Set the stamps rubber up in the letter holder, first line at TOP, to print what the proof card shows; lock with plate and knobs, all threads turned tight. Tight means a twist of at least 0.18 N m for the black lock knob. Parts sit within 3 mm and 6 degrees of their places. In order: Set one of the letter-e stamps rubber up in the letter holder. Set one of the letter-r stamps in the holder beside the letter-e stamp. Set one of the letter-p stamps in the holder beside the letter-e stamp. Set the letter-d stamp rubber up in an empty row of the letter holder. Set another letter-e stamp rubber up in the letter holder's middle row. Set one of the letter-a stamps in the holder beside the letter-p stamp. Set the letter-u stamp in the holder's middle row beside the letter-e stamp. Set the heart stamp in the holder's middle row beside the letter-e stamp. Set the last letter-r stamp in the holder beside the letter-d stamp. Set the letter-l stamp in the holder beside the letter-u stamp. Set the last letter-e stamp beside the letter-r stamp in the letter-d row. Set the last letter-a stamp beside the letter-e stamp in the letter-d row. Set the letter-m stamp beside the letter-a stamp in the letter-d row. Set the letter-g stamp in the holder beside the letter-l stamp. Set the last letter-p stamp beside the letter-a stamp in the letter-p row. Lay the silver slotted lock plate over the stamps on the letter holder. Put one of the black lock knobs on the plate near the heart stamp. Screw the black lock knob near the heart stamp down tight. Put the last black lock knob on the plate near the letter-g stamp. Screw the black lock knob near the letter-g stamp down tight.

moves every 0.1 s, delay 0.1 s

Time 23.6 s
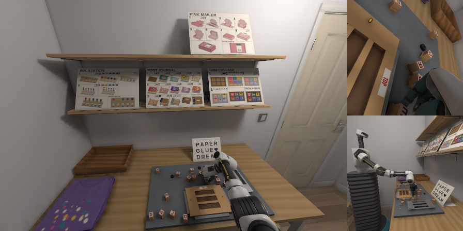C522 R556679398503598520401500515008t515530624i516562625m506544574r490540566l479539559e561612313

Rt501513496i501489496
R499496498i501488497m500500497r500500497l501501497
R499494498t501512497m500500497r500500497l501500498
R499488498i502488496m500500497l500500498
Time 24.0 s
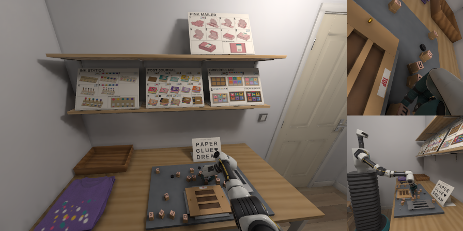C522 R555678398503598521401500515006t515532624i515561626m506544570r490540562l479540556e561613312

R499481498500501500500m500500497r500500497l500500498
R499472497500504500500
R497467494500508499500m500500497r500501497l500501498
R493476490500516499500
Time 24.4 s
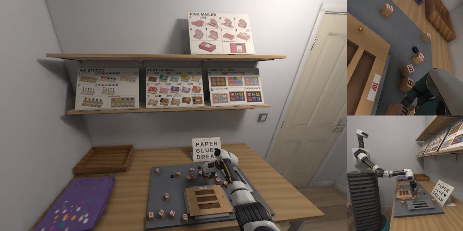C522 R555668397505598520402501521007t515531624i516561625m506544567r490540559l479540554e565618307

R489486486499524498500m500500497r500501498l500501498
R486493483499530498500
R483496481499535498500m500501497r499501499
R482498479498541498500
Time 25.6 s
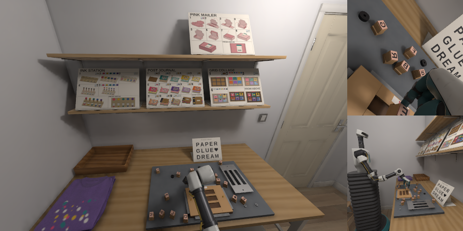C522 R542671379521597493490510599007t515531624i516561625m506545562r490542556l478542551e542640282

R499504499
R498501498
hold
R499498499
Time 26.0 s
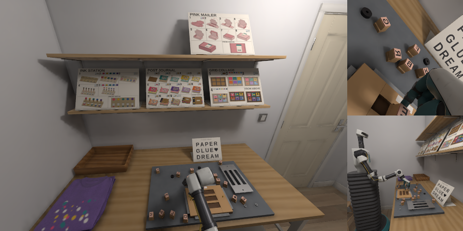C522 R542672379522597493490510599007t515531624i516561625m506545562r490542556l478542551e542640281

hold
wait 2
R500498500
hold
hold
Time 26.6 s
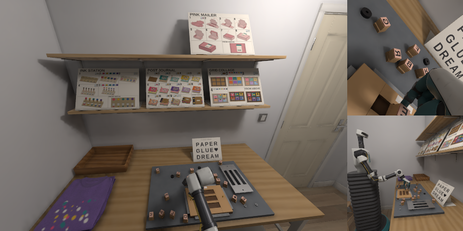C522 R542672379522597493490510599007t515531624i516561625m506545562r490542556l478542551e542640282

hold
R499500499500501500500
R499502499500502500500
R499503500
R499503502501501499500
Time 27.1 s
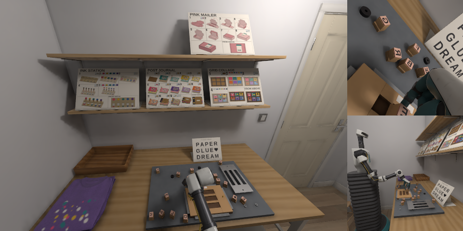C522 R542673379521597492491510599007t515531624i516561625m506545562r490542556l478542551e542640282

R499503502
R499503500502500500500
R499502497505500501500
R499502495507500501500
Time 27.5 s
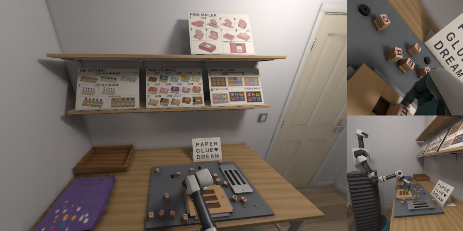C522 R542675380522598496492506599007t515531624i516561625m506545562r490542556l478542551e542641280

R499502496507500501500
R500501497504500500500
hold
hold
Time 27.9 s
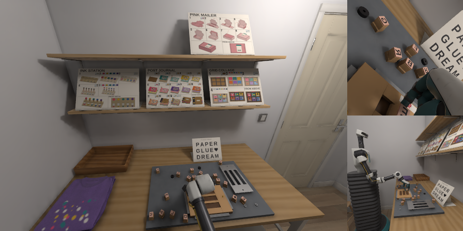C522 R542676379521598502492500600007t515531624i516561625m506545562r490542556l478542551e543642276

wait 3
R499499499
hold
hold
Rt501508498i501494498r500501500
Rt500501500i500499500r500501500
Rt500498500i500502500r500499500
Rt500496500i500503500r500499500
hold
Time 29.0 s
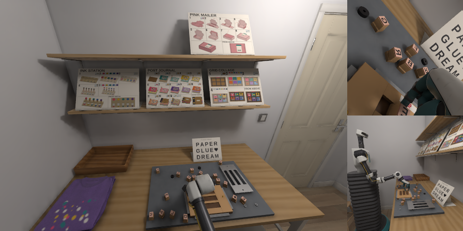C522 R542676379521598502492500600010t515530624i515563625m506545562r490542556l478542551e543642276

R499497500
R499490500i499502500m500500502r500498502l500499501
R498483501500501500500t500498500i499504500m500499507r500499506l501498505
R494480506500507502500i500504500m500499505r500499505l500498504
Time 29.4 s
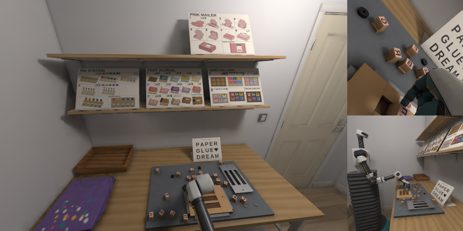C522 R542674379521598502492500600013t515527624i515566625m506545563r490541557l478541551e542642277

R488481515500515504500t500498500m500499508r500500504l501498506
R480488527501527506500r500500502
R474495536502536508500m500500505r500500502l501500504
R472497538503537508500r500500502l500500502
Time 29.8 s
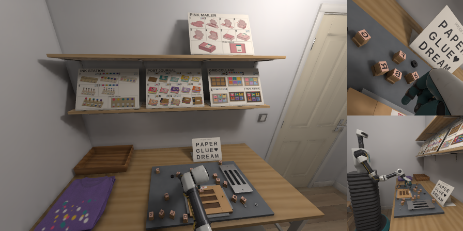C522 R535669388513599497522500598016t514525624i515569625m506543572r490540563l479539558e531635290

R474497534504534507500m500500502r500500502
R479498527504528506500r500500502
R486497518504520504500r500500502
R492497510503513502500
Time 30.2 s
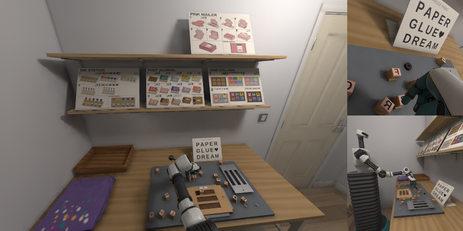C522 R526669401502600498563501577016t514525624i515569625m506543574r490540565l478539559e522621304

R496498503
hold
hold
R502507499
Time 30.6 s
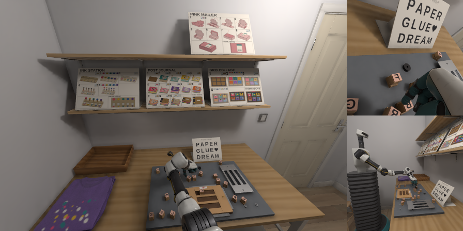C522 R524668403500600500569500572016t514525624i515569625m506543574r490540566l478539559e521619306

R505516500
R505520501
R503518500t501504500i500496500
R501513499
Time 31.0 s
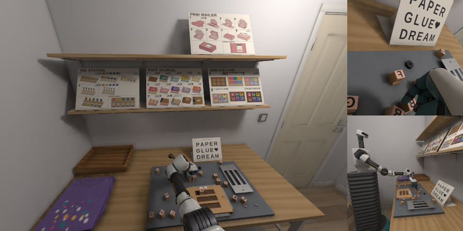C522 R526676404500600500569500572016t514525624i515569625m506543574r490540566l478539559e522619307

R500507499i500496500
R500502499t500503500i500496500
Rt500503500i500496500
Ri500496500
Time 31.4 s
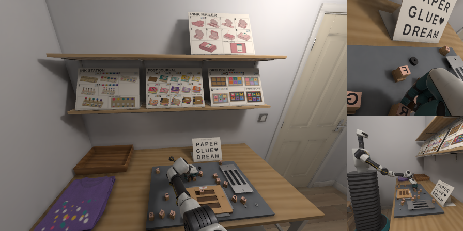C522 R526679404500600500569500572009t515530624i516564625m506543574r490540566l478539559e522618307

Rt500503500i499500500
Ri500496499m500500499
Rt500507498i501491497m500500497r500500497l501501498
Rt501511497i502487496
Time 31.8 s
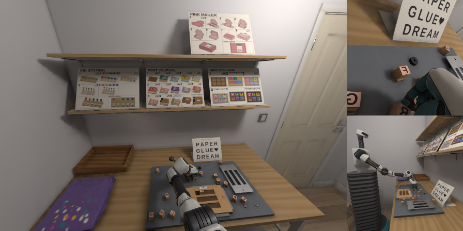C522 R526679404500600500569500572007t515531624i515562625m507543573r490540565l479539559e522618307

Rm500500497r500500497l501500497
R499497498t501512496m500500497r500500497l500500498
Ri502489497m500500497r500500497l500500498
Rm500500497r500500497l500500498
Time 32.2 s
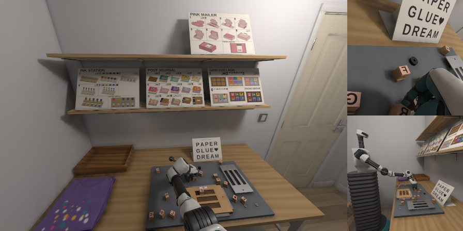C522 R526679404500600500569500572006t515532624i515562625m507544569r490540561l479540556e522619307

Rm500500497r500500497l501501498
hold
Rt501511497i502488496m500500497r500501497l500501498
R499497499
R499496499m500500497l500500498
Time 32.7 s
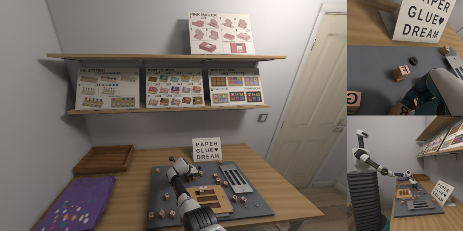C522 R526679404500600500569500572006t515532624i516562625m507544566r490540558l479541553e522619307

R500491499
R500483498i501488496m500501498r499501499l500501499
R501474495500497501500
R502467489499491501500
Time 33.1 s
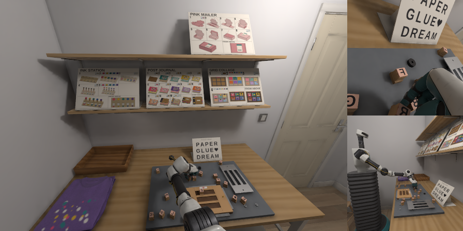C522 R526674404500600500569500573007t515532624i516562625m507544563r490541557l478541551e522621305

R506470481498484501500r500502499
R509483473498476501500
R511493468497471501500
R511497465496468501500
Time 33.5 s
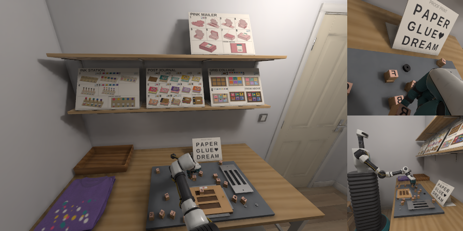C522 R529665395499600497546503589007t515532624i515561625m507545563r490543556l478542551e530632294

R512498460496463501500
R511502462496466501500
R507509475497477501500
R502514489498489501500
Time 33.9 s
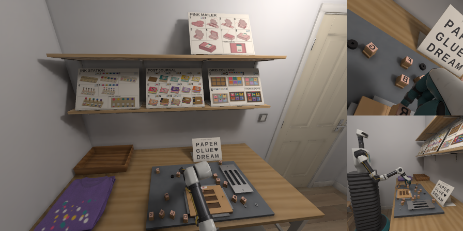C522 R534666380501600492499508600007t515532624i515561625m507545563r490543556l478542551e543640283

R500515496499496500500
R499511499
hold
R499499499
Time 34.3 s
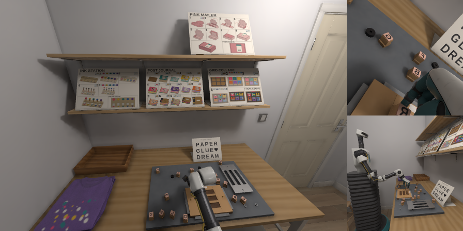C522 R535672378501600490492510599007t515532624i515561625m507545563r490543556l478542551e544640281

hold
hold
R500499499
R502501500
R503502500500499500500
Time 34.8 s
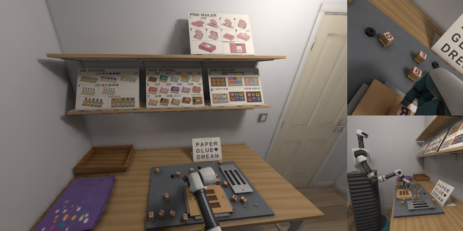C522 R535672378501600491493510599007t515532624i515561625m507545563r490543556l478542551e544640281

R503502500
R502502501500499500500
R501503502
R499503502501500500500
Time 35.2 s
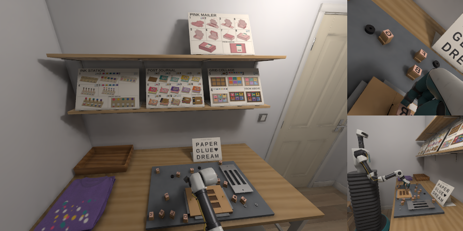C522 R536674379501600490491510599007t515532624i515561625m507545563r490543556l478542551e546640282

R499502499504500500500
R499502496506500501500
R500502495507500501500
R500501496506500500500
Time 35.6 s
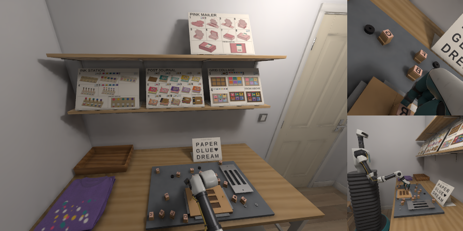C522 R536676379500600496491504600007t515532624i515561625m507545563r490543556l478542551e547642278

R499500497503500500500
R499499498
hold
hold
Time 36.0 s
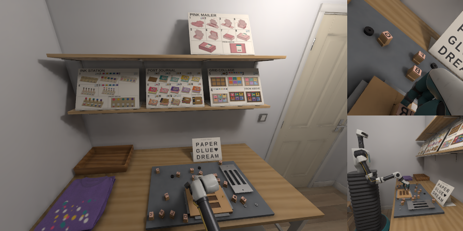C522 R536676378500600500491500600007t515532624i515562625m507545563r490543556l478542551e547642276

hold
hold
R500499499
R500500499
hold
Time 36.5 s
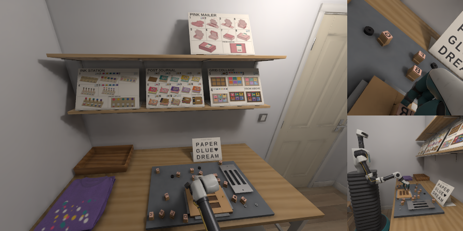C522 R536676378500600500491500600007t515532624i515562625m507545563r490543556l478542551e547642276

hold
Rt501508498i501492498
R499500500t500502499i500498499
Rt500499500i500501500
Rt500497500i500503500
R499498499i500503500
R499495499t500498500
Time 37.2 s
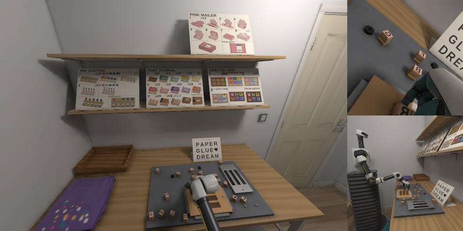C522 R536677378500600500491500600011t515529624i515564625m507545563r490543556l478542551e547642276

R499489500i500502500m500500502r500499502l500499501
R501484500t500497500i500503500m500499507r500496503l500500503
R508481503500501500500i500503500m500498508r500499505l500499504
R516481508500502500500m500498505r500499504
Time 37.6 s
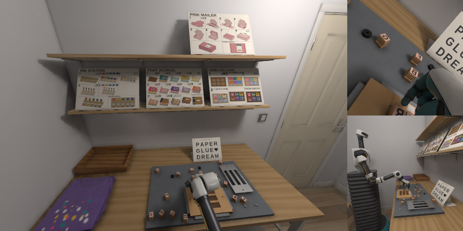C522 R538671379500600500492500600014t515526624i515568625m507543569r490540559l478541554e549642278

R529487515500503500500t500498500m500499504r500501505l501498505
R541495519500504500500i500501500r500499505l501498503
R548498523500505500500l501499503
R550498524500505500500m499501502r500500502
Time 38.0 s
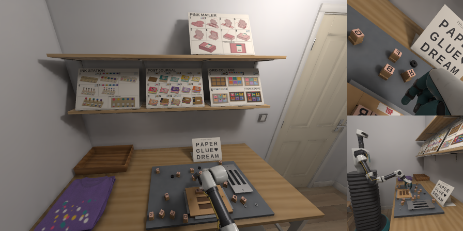C522 R554669387500600500497500600016t515525624i515569625m507542572r490540565l479539558e561636285

R548497523501505500500r500500501l500500501
R543497520501505500500
R532497514500504500500
R520497508
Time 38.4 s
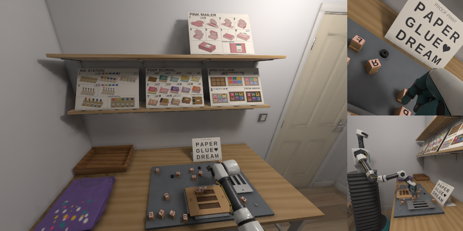C522 R572669396499600499504501600017t515524624i515570625m506543574r490540566l479539559e569629292

R508498503501501499500
R502498500
hold
hold
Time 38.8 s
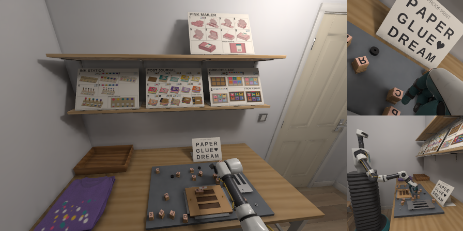C522 R575668398500600500505500600017t515524624i515570625m506543574r490540566l479539559e570628293

hold
R500507501
R502516504
R502519504
R501518503t500504500i499496500
